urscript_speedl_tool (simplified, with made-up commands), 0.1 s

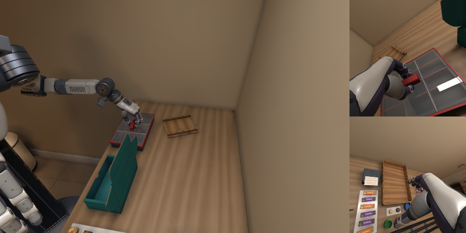R -231 265 139, 0 100 0, 75 0 -66, 96, tips 15 -12 123, 21 106 124, 4 106 125, -13 107 122, -28 104 102. L -205 660 699, 4 99 -12, -99 5 13, 13, tips 14 -32 124, 24 -60 125, 6 -61 125, -10 -43 55, -22 -42 50. Base. Camera 721, 0 65 76, 100 0 0

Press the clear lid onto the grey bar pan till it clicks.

right: speedl(in_tool([0.000, 0.000, 0.000, 0.00, 0.00, 0.00]), a=5)
right: rq_move(0)
right: set_thumb([0.000, 0.000, 0.000])
right: set_index([0.000, 0.000, 0.000])
right: set_middle([0.000, 0.000, 0.000])
right: set_ring([0.000, 0.000, 0.000])
right: set_little([0.000, 0.000, 0.000])
left: speedl(in_tool([0.000, -0.004, -0.019, 0.00, 0.00, 0.00]), a=5)
left: rq_move(255)
left: set_thumb([0.000, 0.000, 0.000])
left: set_index([0.000, 0.000, 0.000])
left: set_middle([0.000, 0.000, 0.000])
left: set_ring([0.000, 0.000, 0.000])
left: set_little([0.000, 0.000, 0.000])
set_base([0.000, 0.000, 0.00])
